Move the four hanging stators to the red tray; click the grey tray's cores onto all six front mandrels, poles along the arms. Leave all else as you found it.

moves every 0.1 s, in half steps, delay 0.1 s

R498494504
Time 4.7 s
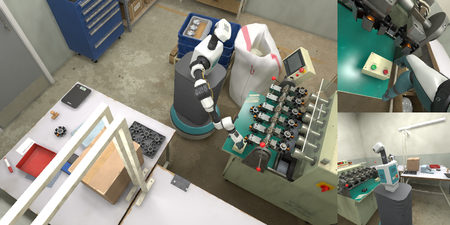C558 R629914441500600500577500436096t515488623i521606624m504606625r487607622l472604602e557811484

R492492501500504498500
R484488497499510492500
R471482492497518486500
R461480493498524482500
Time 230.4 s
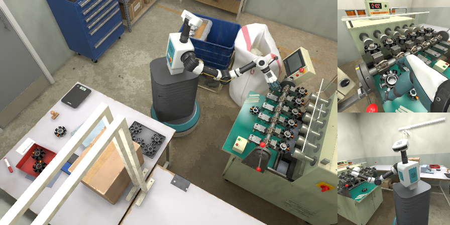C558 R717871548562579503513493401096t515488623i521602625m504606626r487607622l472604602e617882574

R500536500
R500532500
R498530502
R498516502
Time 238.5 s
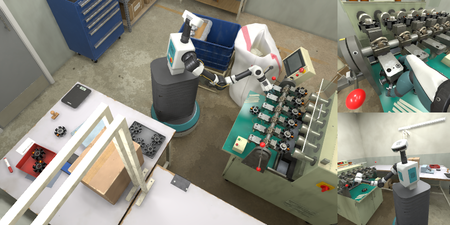C558 R715894549558581512523498403080t509500624i521595625m503596625r487589622l472591609e609894569

R492498501495498492500
R492506501496500494500
R494508501t507560486r501496500
Rr500499500
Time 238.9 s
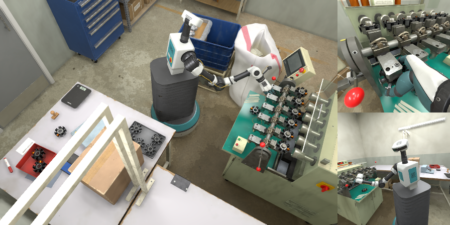C558 R715895549562578511523494403080t514500624i521595625m504595625r488588621l472591609e607896568

hold
hold
hold
R498500502498500500500t501532498i499482501m500491500
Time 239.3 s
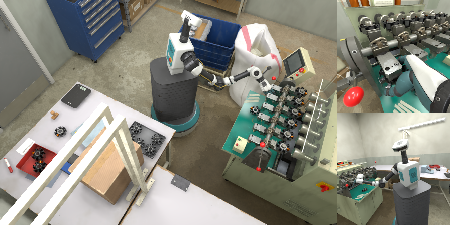C558 R715895549562578511524495403081t514500624i522595625m504596625r487588621l472591609e607895568

R498496502t499500500i499500500m499500500r501500500
Rt500498500i500502500m500502500r500502500l500502499
Rt500497500i500504500m500504500r500505500l500504498
R496496502t501492499i500509499m500510500r500518500l500511495
Rt501490498i500509499m500508500r500513500l500511495
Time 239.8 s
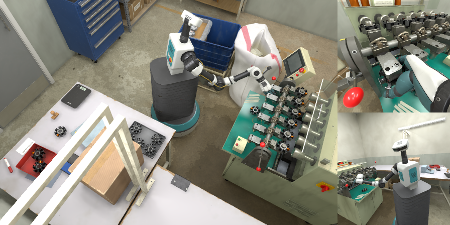C558 R715895549562578510524494403092t514495624i522601625m504601625r487595622l472596607e607895568

Rt501493499i500505500r500510500
Rt500498500i499500500r500503500l500503498
Ri499498501
hold
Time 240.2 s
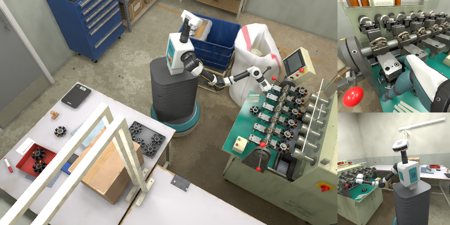C558 R715895549562578510524494403096t515488623i521606624m504605625r487606622l472601604e607896568

hold
R496496502500502500500
R488504501500508500500
R478512502500516500500
R466520503500520500500
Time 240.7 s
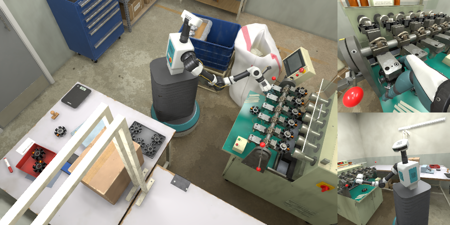C558 R714896549562578508520494402096t515488623i521606624m504605625r487606622l473600604e606897569

R456520506500520500500
R443516513i500498501
R433502518500502500500i500499500
R428498522500496500500
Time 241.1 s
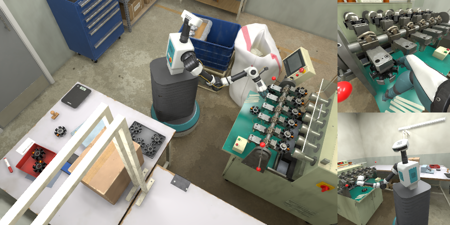C558 R705900550562578501510494401096t515488623i521605625m504605625r487606622l473600604e600903571

R430498522500494500500
R443498519
R461498513
R479496508500498500500
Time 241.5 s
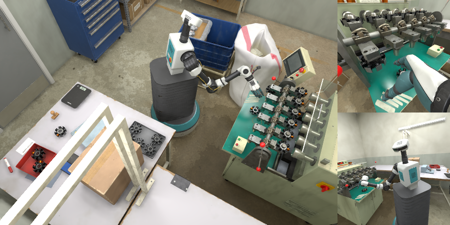C558 R692900554562578503513494401096t515488623i521600626m504605625r487606622l473600604e592909571

hold
hold
hold
hold
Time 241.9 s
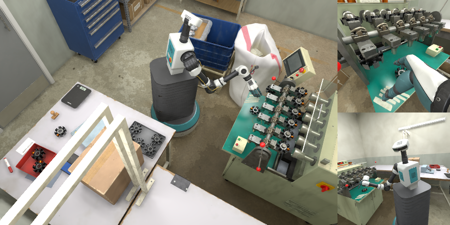C558 R691900554562578504513494401096t515488623i521600626m504605625r487606622l473600604e591909571

Ri499505498m500493500r500499500
Ri497505498m500467494r500480500l500497501
Ri496505498m501445473r501448486l502467503
Rt500499500i496505498m502450457r502438456l506442483
Rm502473461r502459447l506447459
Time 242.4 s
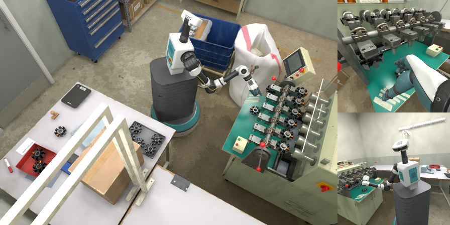C558 R691900554562578504513494401074t515488623i517603625m505552600r488553606l476564607e591909571

Rm501492478r501486464l503475453
Rm500497492l500497473
Rm500499494r501500498l500501490
Rr501500498
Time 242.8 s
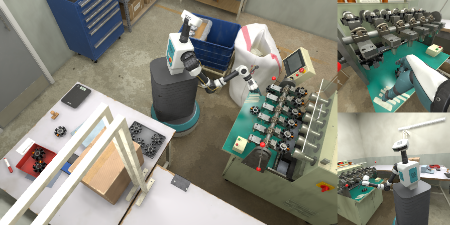C558 R691900554562578504513494401071t515488623i515604624m506543577r490540570l478539562e591909571

Rr500501496l501500498
hold
Rr500500498
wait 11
R492484501498490504500t500517501i499488501
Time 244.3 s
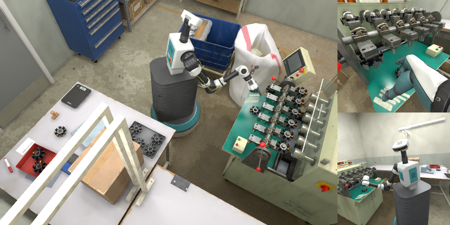C558 R691900554562578504513494401071t515488623i515605624m506543574r490540566l479539560e591909571

R486468501495480508500
R480454502493472511500t500514501i500487501
R478448502493468513500t500512500i500489500
R480442498493464515500t500514500i500488500
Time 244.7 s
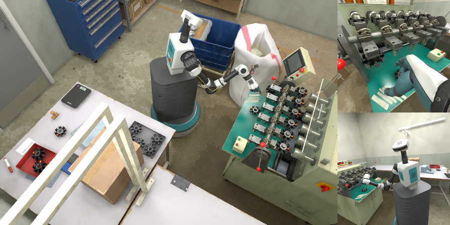C558 R688895554557582509527492404048t515504624i515591626m506543574r490540566l479539560e592908566

R483438493493462515500t500513500i500490500
R487434485493462515500t500504500i500491500
R492432481495464514500t500502500i500495500
R498430472495464514500t500502500i500496500
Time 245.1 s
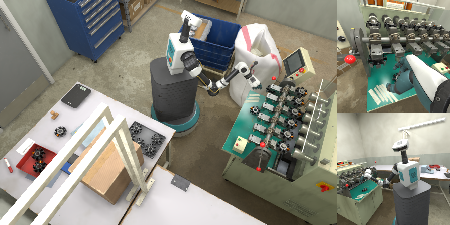C558 R685883552544588519552492415029t515517625i515577626m506543574r490540566l479539560e598902554

R501428470495462512500t501511498i501487498m500500499r500500499l500500499
R503424466493462513500t500502500i500499500m500500501r500501500l500499500
R501424466495462512500t500499500l500499500
R503426468495464512500l500500501
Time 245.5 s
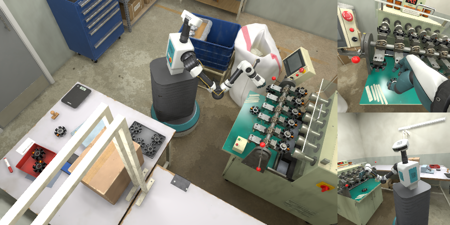C558 R685870546530592525572495431020t515522624i515571625m506543574r490540566l479539559e604888538

R503426468495464512500
R504438476495470510500
R500452482497476506500r500499500
R499472490498486502500l500500499
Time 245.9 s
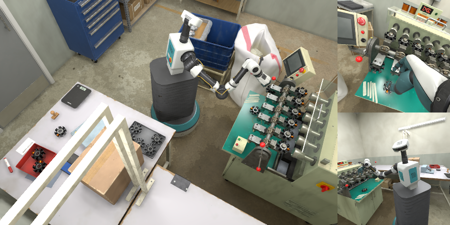C558 R686857540516595527586499450025t515519624i515575626m506543575r490541566l479539560e609875533

hold
hold
hold
hold
hold
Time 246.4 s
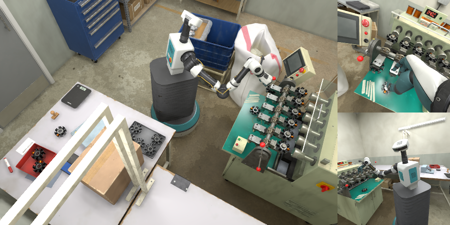C558 R686855539515595527588499453025t515519624i515575626m506543575r490540566l478539559e609874532

hold
R498496504
hold
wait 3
B498500495
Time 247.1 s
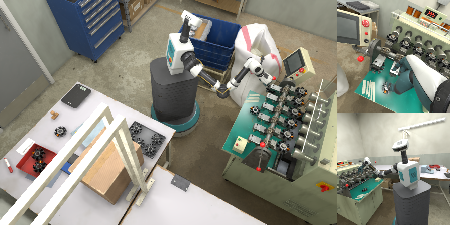C558 R686855539515595527588499453025t515519624i515575626m506543575r490540566l478539559e609874532

B495500487
B490499477
R494496499500500500500 B486499467
B482499458
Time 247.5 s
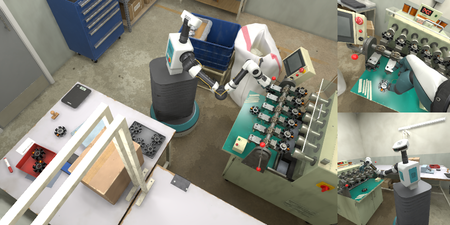C558 R678856529516595526585500448025t515519624i515575626m506543575r490540566l478539559e600874525

B479499450
B475499442
R496494502 B473499435
B470500427
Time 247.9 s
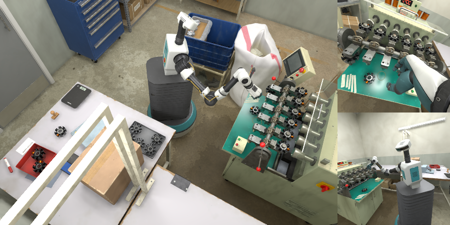C558 R653856501520595523576500435025t515519624i515575626m506543575r490540566l478539559e576874511

B468500423
B466500420
B465499417
B464499415
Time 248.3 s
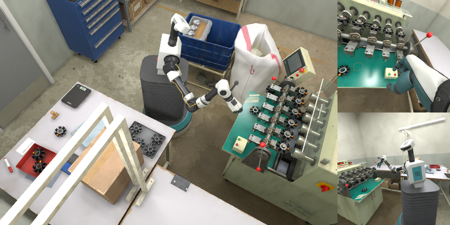C558 R611855471525595518559500419025t515519624i515575626m506543575r490540566l478539559e538874497

B464500414
B463500413
B465500416
B466500420
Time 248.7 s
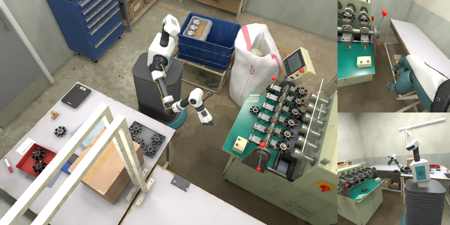C558 R559855449529595511538500407025t515519624i515575626m506543575r490540566l478539559e495874493

B468500423
B470499428
B473499434
B475499441
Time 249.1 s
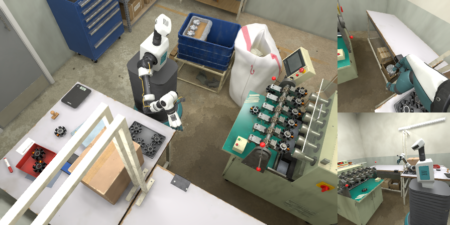C558 R512855441531595505518500402025t515519624i515575626m506543575r490540566l478539559e459874497

B478500448
B482500457
B486499466
B490499475
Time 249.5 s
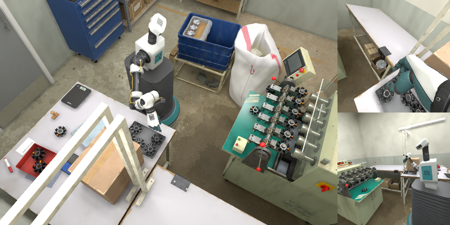C558 R482855442531595501504499400025t515519624i515575626m506543575r490540566l478539559e437874504

B494499486
hold
hold
hold
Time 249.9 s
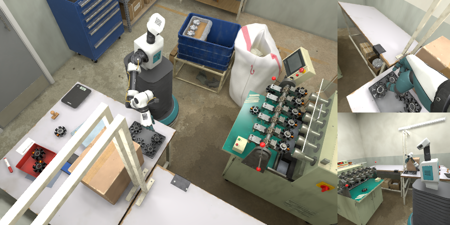C558 R476856442531595500502500400025t515519624i515575626m506543575r490540566l478539559e433874506

hold
hold
hold
hold
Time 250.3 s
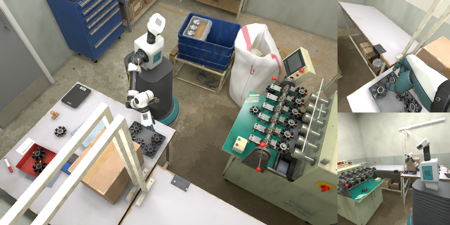C558 R476855442531595500502500400025t515519624i515575626m506543575r490540566l478539559e433874506

hold
R500508504500490500500
R496522504500480500500
R493534507500470500500
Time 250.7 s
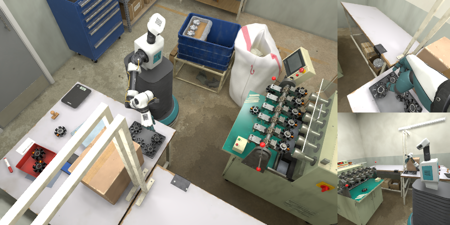C558 R476858442531595502508500400025t515519624i515575626m506543575r490540566l478539559e428874506

R493540507500464500500
R497542508500462500500
R497542508500462498500
R497544508500462498500
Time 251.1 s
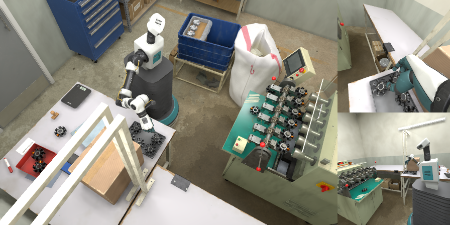C558 R475867444529595510533500406025t515519624i515575626m506543575r490540566l478539559e411872509

R495544506500462498500
R497542506500462500500
R497542506500460500500
R497544508500460500500
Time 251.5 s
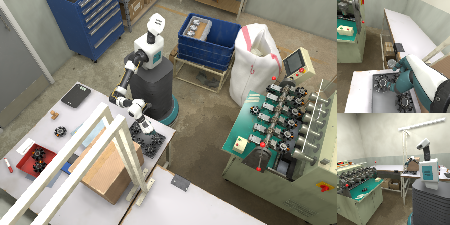C558 R474876445525595518557500418025t515519624i515575626m506543575r490540566l478539559e403869511

R497546508500462498500
R495544508500462500500
R497542506498462500500
R497544508498460500500
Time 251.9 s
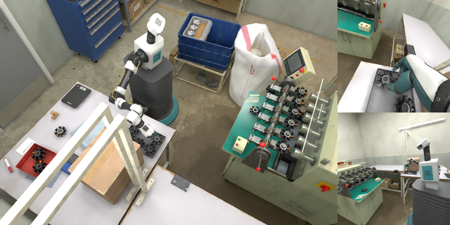C558 R473886446520595524577500436025t515519624i515575626m506543575r490540566l478539559e404871512

R497544508500462500500
R497546508500464500500
R497548508500468500500
R497544506500478500500
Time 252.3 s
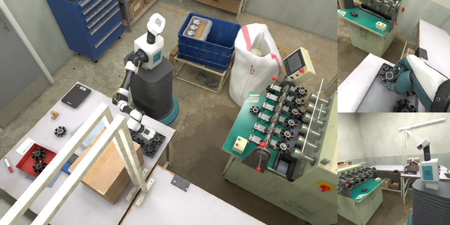C558 R472896447514595528590500457025t515519624i515575626m506543575r490540566l478539559e410875511

R498536504
R500520504
hold
hold
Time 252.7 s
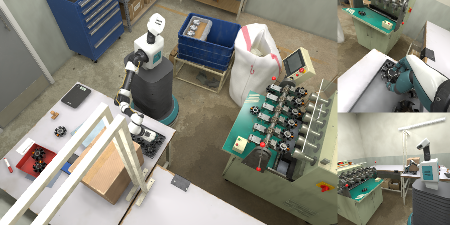C558 R472902447513595529592500461025t515519624i515575626m506543575r490540566l478539559e411877511

R498494502
hold
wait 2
R500510502
R500524500498500502500
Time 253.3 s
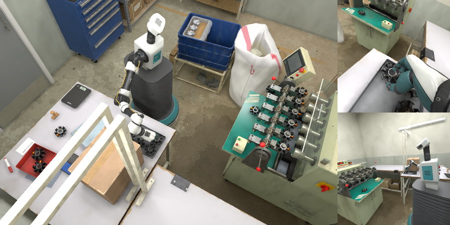C558 R472902447513595529592500461025t515519624i515575626m506543575r490540566l478539559e411877511

R500532502
R500528502
R500524502
R500520502
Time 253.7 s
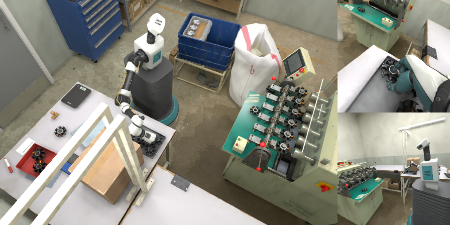C558 R472909447512595528592500461025t515519624i515575626m506543575r490540566l478539559e412880513

R498512504
R498502504
hold
hold
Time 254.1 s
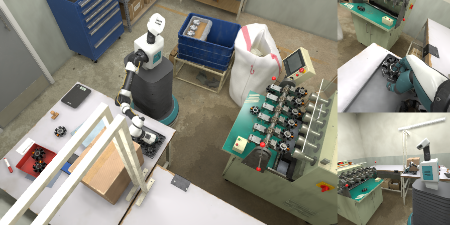C558 R472911447512595528592500461025t515519624i515575626m506543575r490540566l478539559e412880513

hold
Rt500512500i500487500
hold
Rt500511500i500488500
Rt500500499i500496499
